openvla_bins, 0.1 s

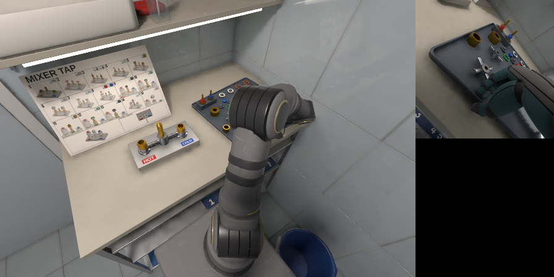R 215 -17 766, 0 64 76, -63 -59 50, 16, tips 13 25 105, 20 54 106, 5 54 105. Base. Head -34 50. Camera 591, 0 -64 -76

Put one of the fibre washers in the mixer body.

128 128 128 128 128 128 24 128 129 128 128 126 128 128 126 128 128 128 128 128 128
